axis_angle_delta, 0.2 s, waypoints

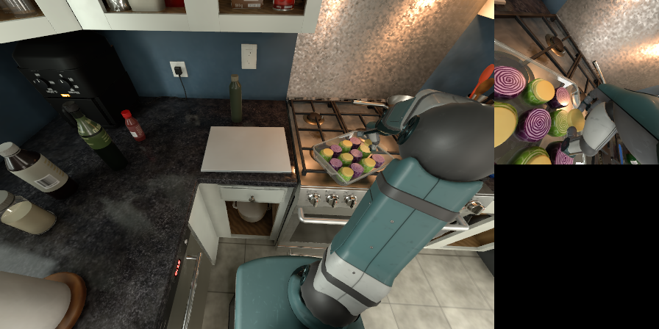R 556 -323 1024, -7 -26 -96, 97 -23 0, 21, tips 17 22 107, 17 71 107, 6 45 65. Base. Head 0 50. Camera 17 173 1539, 64 0 -77, 0 -100 0

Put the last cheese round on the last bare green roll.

position: 0.0 -0.1 -0.1; rotation: 0.09 -0.59 0.81 0.1; gripper: 1.8; thumb: 0.0 0.2 -0.1; index: 0.0 -0.2 -0.1; middle: 0.0 -0.1 0.3
base: 0.0 0.0 0.0
